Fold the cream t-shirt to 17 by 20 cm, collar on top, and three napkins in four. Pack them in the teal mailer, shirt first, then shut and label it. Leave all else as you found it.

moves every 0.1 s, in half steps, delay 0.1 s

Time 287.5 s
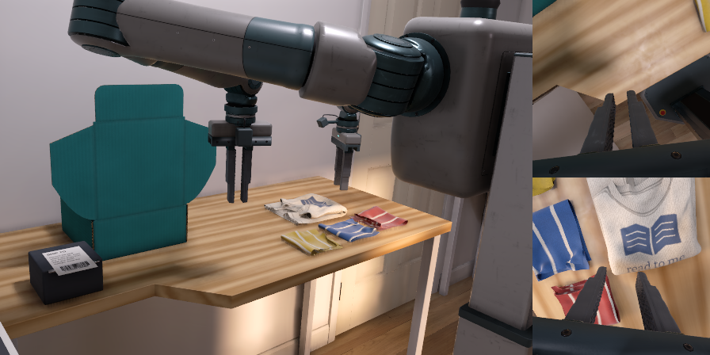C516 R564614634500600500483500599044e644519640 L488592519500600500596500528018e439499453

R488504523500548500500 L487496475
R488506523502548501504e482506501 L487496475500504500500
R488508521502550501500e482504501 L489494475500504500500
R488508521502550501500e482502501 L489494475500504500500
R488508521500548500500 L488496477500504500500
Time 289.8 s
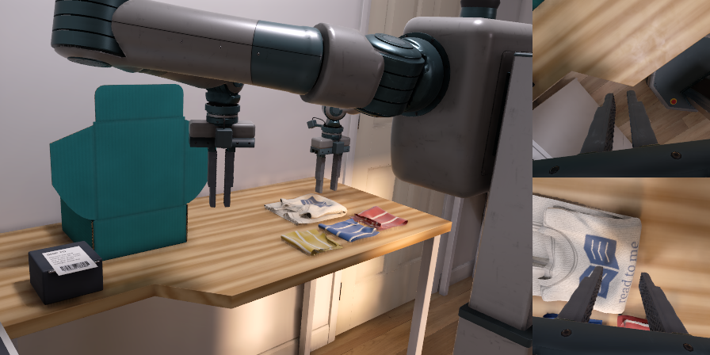C516 R555622648500600500581500559054e635526640 L480590506500600500598500519018e441502432

hold
L503500499
hold
hold
L503498499
R503510499499500502500
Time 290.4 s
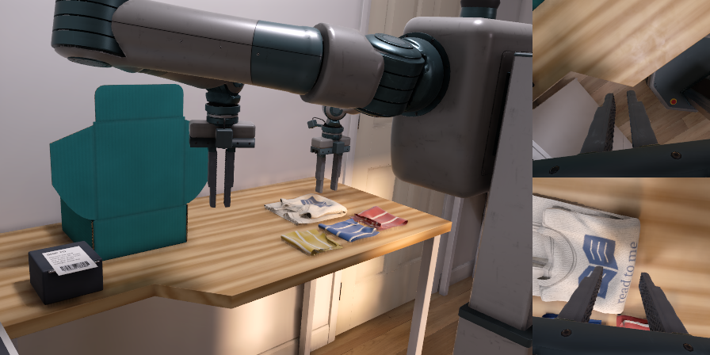C516 R555622648500600500581500559054e635526640 L480590506500600500598500519018e441502433

R504530500495502506500
R504550500494502508500
R504558500
R503556499e491528496
R503548499
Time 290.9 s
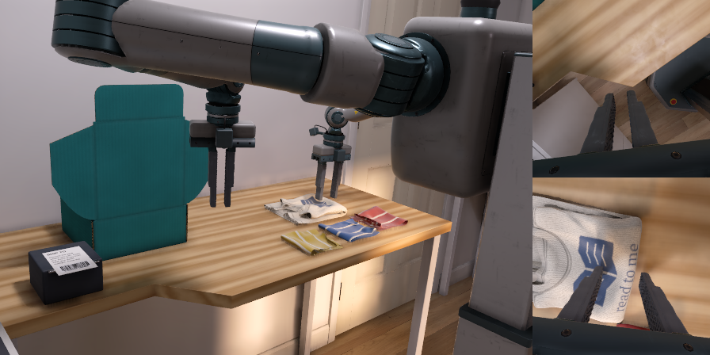C516 R555630648496600497581505558054e637530639 L480590506500600500598500519018e441502433

R501538498
R501528498
R501518498
R503510499
hold
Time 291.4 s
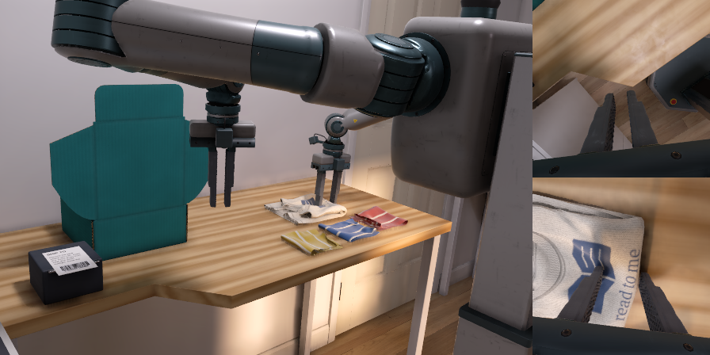C516 R555636648496600497581505558054e635533639 L480590506500600500598500519018e441502433

hold
R501508498501500498496
R499508497501500498491
R500508496
R500508496501500498493
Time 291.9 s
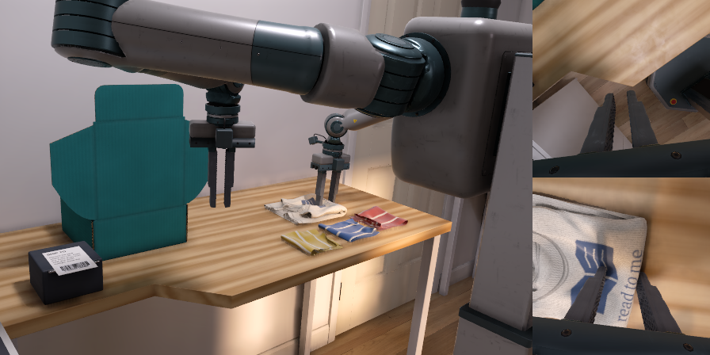C516 R555636648495600497581506558045e635534639 L480590506500600500598500519018e441502433

R500508496
R500508496501500498495
R500506496
R500506496503500499495
R498508495
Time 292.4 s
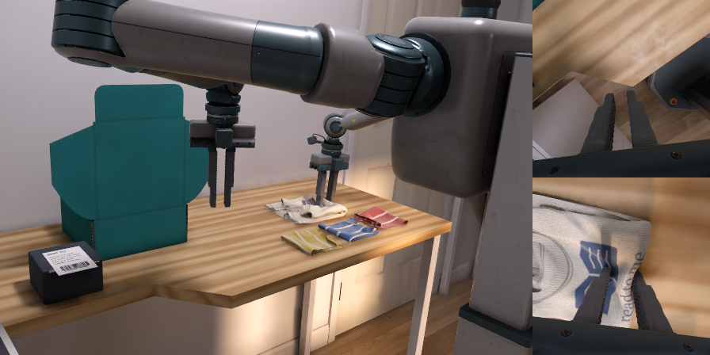C516 R554636647495600496581506558029e634534639 L480590506500600500598500519018e441502433

R500508496501500498494
R498508495501500498500
R500508496501500498495
R498508495
R500508496501500498494
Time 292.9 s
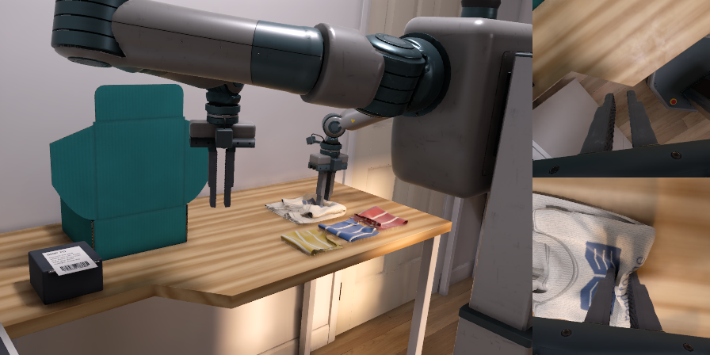C516 R553636646495600497581506558019e633534639 L480590506500600500598500519018e441502433

R498508495
R500508496501500498495
R498508495
R500508496500500500495
hold
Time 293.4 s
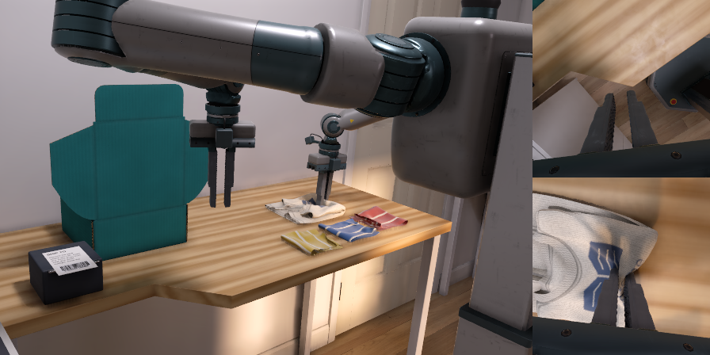C516 R552636646496600497581505558007e632534639 L480590506500600500598500519018e441502433

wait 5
R498494495501500498500
R494480493
R487460490503500497500
R482444487
R477434483503500497500
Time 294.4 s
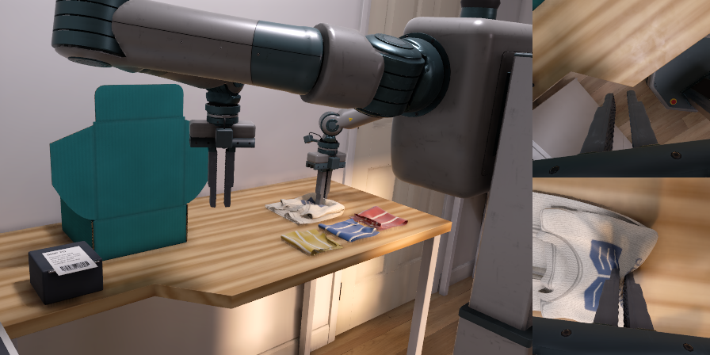C516 R551634645497600497581504558007e631533639 L480590506500600500598500519018e441502433

R476432480
R472434479502500496500
R470436478502500496500e464464502
R468438475 Le500494509
R469440475502500496500
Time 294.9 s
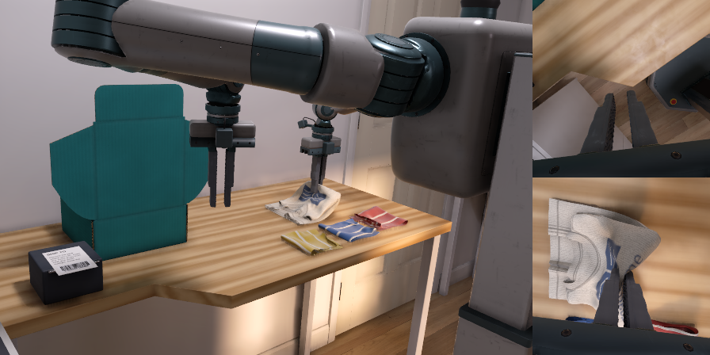C516 R545621642498600499581502558007e627526640 L480590506500600500598500519018e441502433

R475450478
R481460483
R490476489
hold
hold
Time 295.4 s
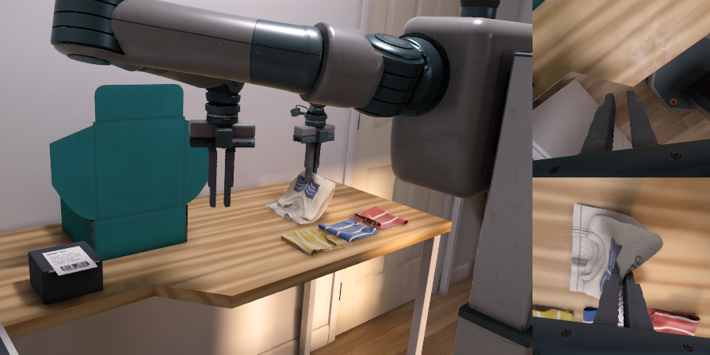C516 R540612638500600500581500558007e622520640 L480590506500600500598500519018e441501433

hold
hold
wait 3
R491486490
R480470482
R467450472
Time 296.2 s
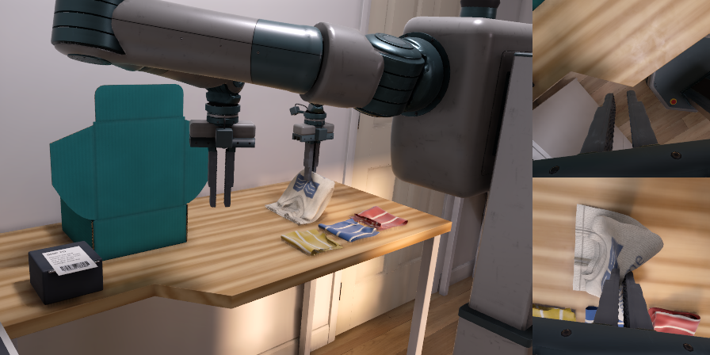C516 R539610637500600500581500558007e622520639 L480590506500600500598500519018e441501433

R460436467
R463424466
R468416468
R475412473
R481410478
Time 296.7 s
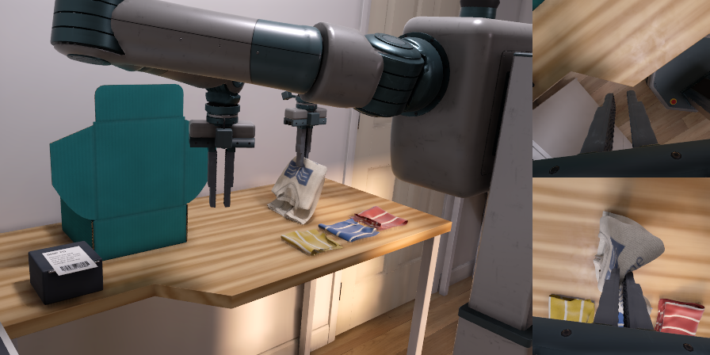C516 R531597631500600500581500558007e616514639 L480590506500600500598500519018e441501433

R488424484
R495438487
R499462493
R502480496
hold
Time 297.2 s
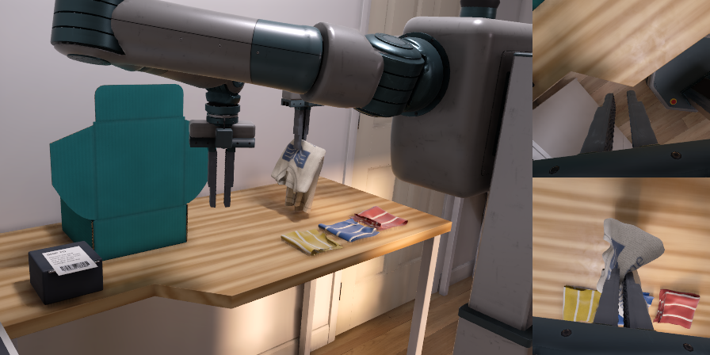C516 R529584628500600500581500558007e614507638 L480590506500600500598500519018e441501433

hold
hold
R503496499 L503496499
R503488499e495486498 L503488499e499490506
R503472499e495470498 L503472499e499474506
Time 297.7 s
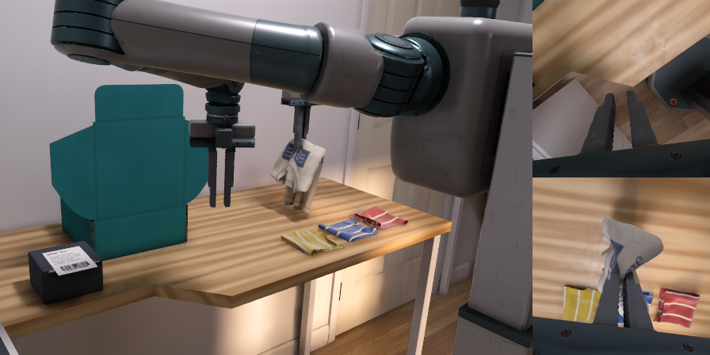C516 R529584628500600500581500558007e614507638 L480590506500600500598500519018e441501433

R503454499e495454498 L503454499e499458506
R503438499e496444498 L503438499e500444504
R503432499e496440498 L503432499e500440504
R503430499e496440498 L503432499e500438504
R503434499e496440500 L503434499e500440504
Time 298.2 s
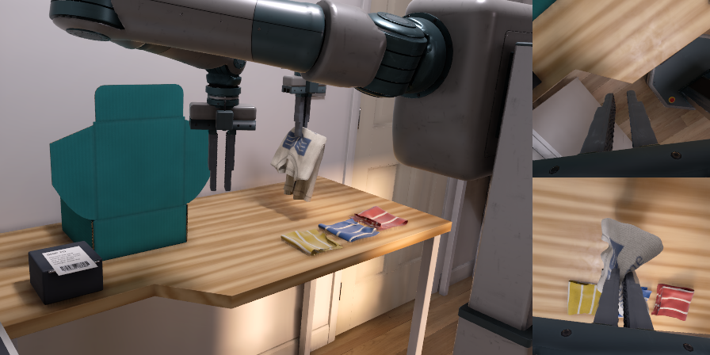C516 R529573628500600500581500558007e613498638 L480580506500600500598500519018e441493433

R503438499e494442499 L503436499e499440506
R503442499e494444499 L503442499e499442508
R503454499e494450499 L503454499e498448510
R503470499 L503472499
L503486499
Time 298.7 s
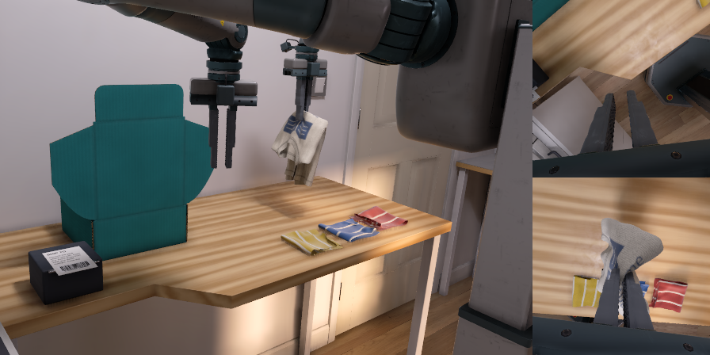C516 R529562628500600500581500558007e613485638 L480569506500600500598500519018e441481433

hold
hold
hold
hold
hold
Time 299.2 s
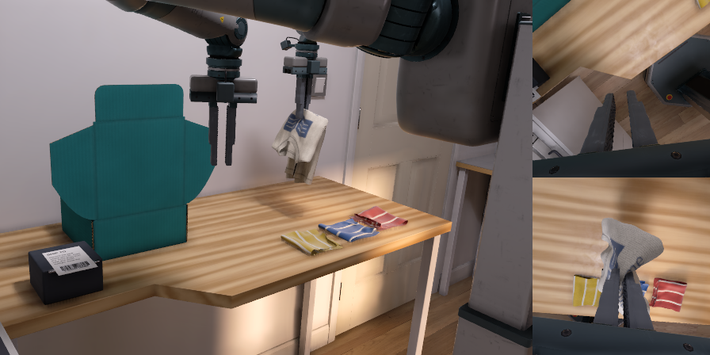C516 R529561628500600500581500558007e613483638 L480568506500600500598499519018e441479433

hold
hold
hold
hold
hold
hold
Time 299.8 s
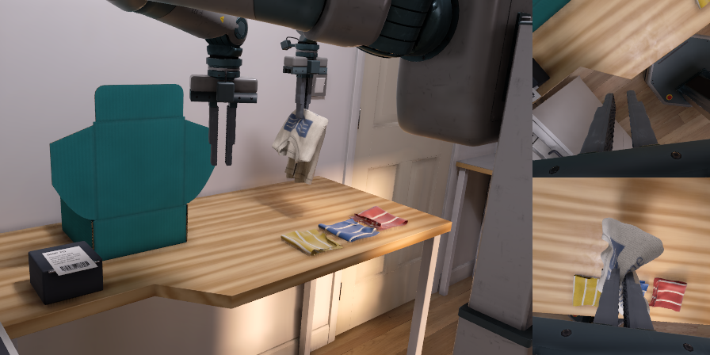C516 R529561628500600500581500558007e613483638 L480568506500600500598500519018e441479433

hold
hold
B504504504
B512512512
B522523522
B531533530
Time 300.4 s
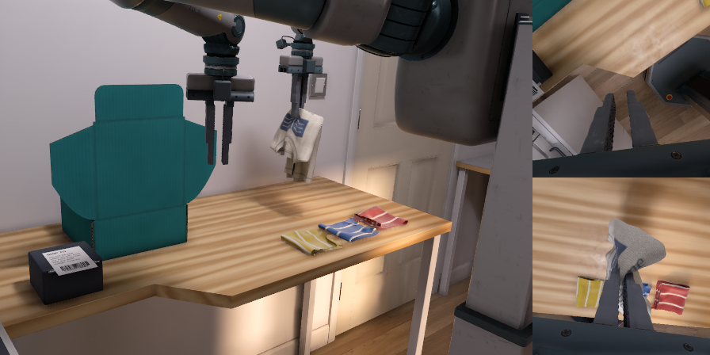C516 R523561627499600500580501560007e608483638 L476567503500600500598500522018e439479431

B537540536
B540543540
B540544541
B538541539
B533536534
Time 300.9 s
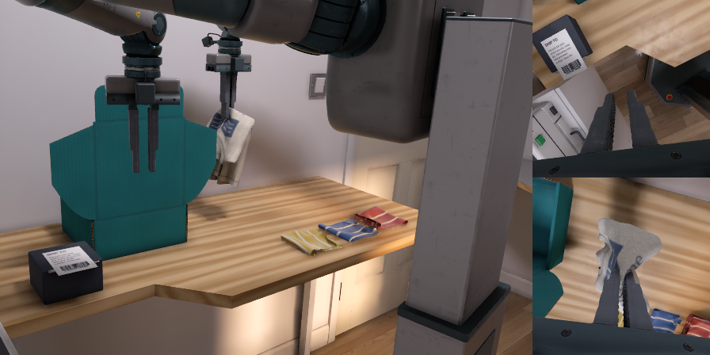C516 R470562613500600500571500571007e558483637 L441568485501600500594499535018e418479409

L511494500499500502500 B526528528
B518519519
B508508509
hold
hold
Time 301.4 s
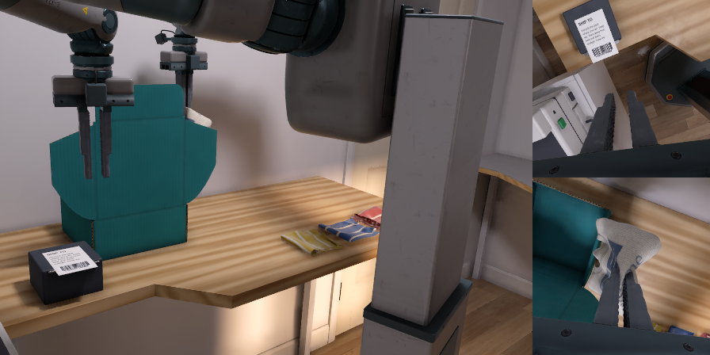C516 R446561603501600500565499576007e527483634 L427568473501600500591499542018e407479394

hold
hold
hold
hold
hold
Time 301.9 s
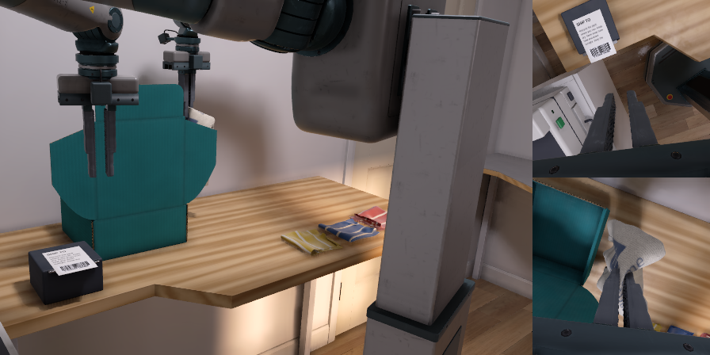C516 R447561604500600500565500576007e527483633 L428568473500600500591500542018e408479394

hold
hold
hold
hold
hold
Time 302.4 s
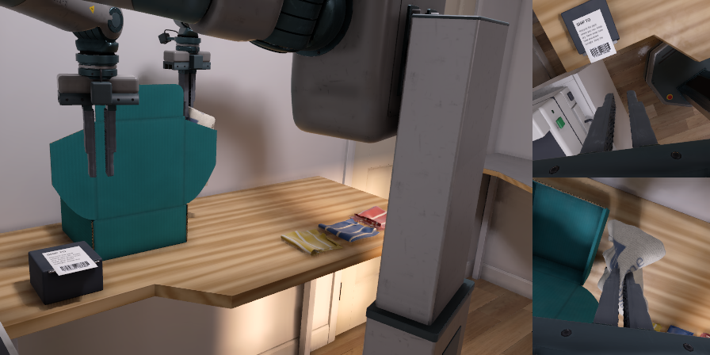C516 R447561604500600500565500576007e527483633 L428568474500600500591500542018e408479394

hold
hold
hold
hold
hold
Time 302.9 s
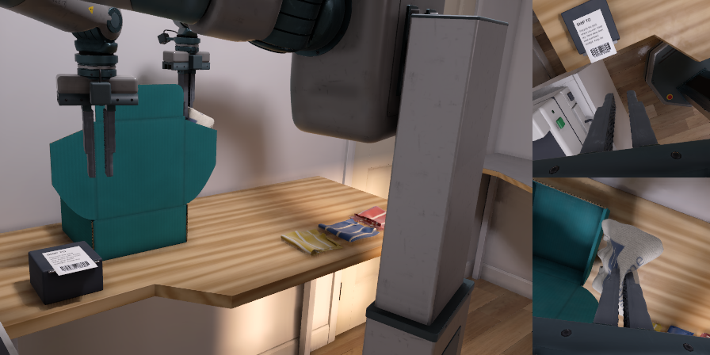C516 R447561604500600500565500576007e527483633 L428568473500600500591500542018e408479394

hold
hold
hold
hold
hold
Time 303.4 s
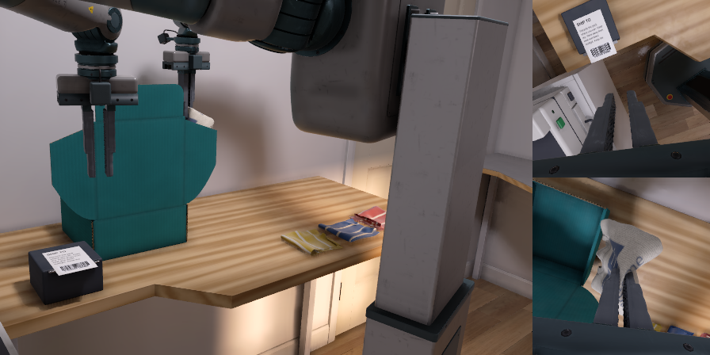C516 R447561604500600500565500576007e527483633 L428568473500600500591500542018e408479394

hold
hold
hold
hold
hold
